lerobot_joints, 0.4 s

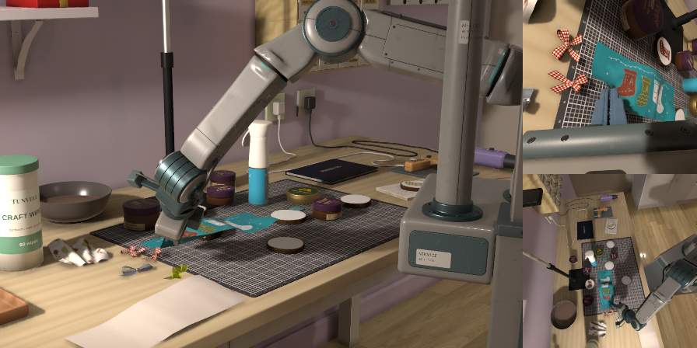R joints -95 69 16 74 98 -58 66, 50 675 42, 63 36 -69, 76 -7 65, 2. Torso joints 550. Camera -1199 56 516, 91 33 -25, 34 -94 1
{"j1.pos": -94.8, "j2.pos": 69.2, "j3.pos": 16.0, "j4.pos": 73.5, "j5.pos": 98.2, "j6.pos": -57.6, "j7.pos": 65.5, "grip.pos": 1, "t1.pos": 549.9}

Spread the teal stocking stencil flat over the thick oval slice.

{"j1.pos": -94.8, "j2.pos": 70.7, "j3.pos": 16.2, "j4.pos": 72.0, "j5.pos": 98.3, "j6.pos": -57.8, "j7.pos": 63.8, "grip.pos": 4, "t1.pos": 549.9}
